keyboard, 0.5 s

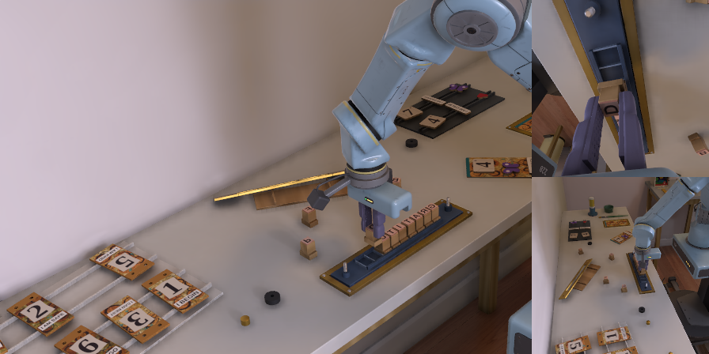R 93 717 1051, 0 100 1, -63 -1 77, 16. Camera 788, -5 50 86, 99 11 0

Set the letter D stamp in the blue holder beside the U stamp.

> f28 s1 x16
